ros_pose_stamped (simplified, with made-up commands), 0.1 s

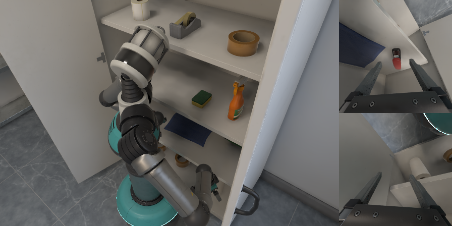R 329 -89 45, 30 7 -95, -29 96 -2, 80. L 77 367 97, -3 60 -80, -99 -13 -5, 80. Camera 94 -660 1170, 4 72 -70, 99 -10 -4
right_pose: {position: {x: 0.3290, y: -0.0893, z: 0.0447}, orientation: {x: -0.148, y: 0.976, z: 0.014, w: 0.157}}
right_gripper: {position: 0.0800}
left_pose: {position: {x: 0.0774, y: 0.3671, z: 0.0965}, orientation: {x: -0.718, y: 0.620, z: 0.221, w: 0.229}}
left_gripper: {position: 0.0800}

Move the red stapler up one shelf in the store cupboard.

right_pose: {position: {x: 0.3289, y: -0.0892, z: 0.0444}, orientation: {x: -0.148, y: 0.976, z: 0.014, w: 0.157}}
left_pose: {position: {x: 0.0741, y: 0.3993, z: 0.0806}, orientation: {x: -0.718, y: 0.619, z: 0.227, w: 0.223}}
